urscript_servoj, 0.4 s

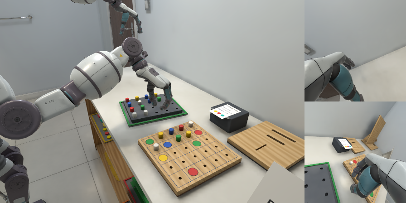R joints 27 28 0 97 -7 -99 66, 651 -528 118, 1 0 -100, 32 -95 0, 22, tips 21 37 153, 33 79 154, 9 79 154. L joints 102 22 -95 76 59 -65 63, 879 -3 340, 0 0 -100, -100 0 0, 119, tips 22 14 152, 30 -130 154, 6 -130 154. Torso joints 548. Camera 174 -1078 512, 55 69 -47, 77 -64 -3
servoj([0.4746, 0.4855, -0.0011, 1.6968, -0.1203, -1.7198, 1.1458]) # right
rq_move(208) # right
set_thumb([0.021, 0.037, 0.153]) # right
set_index([0.033, 0.079, 0.154]) # right
set_middle([0.009, 0.079, 0.154]) # right
servoj([1.7763, 0.3810, -1.6612, 1.3342, 1.0268, -1.1423, 1.1025]) # left
rq_move(0) # left
set_thumb([0.022, 0.014, 0.152]) # left
set_index([0.030, -0.130, 0.154]) # left
set_middle([0.006, -0.130, 0.154]) # left
set_torso([0.548])

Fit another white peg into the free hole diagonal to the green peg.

servoj([0.4403, 0.4223, -0.0757, 1.7743, -0.1583, -1.7439, 1.1570]) # right
rq_move(209) # right
set_middle([0.009, 0.080, 0.154]) # right
servoj([1.7747, 0.3795, -1.6619, 1.3324, 1.0261, -1.1413, 1.1028]) # left
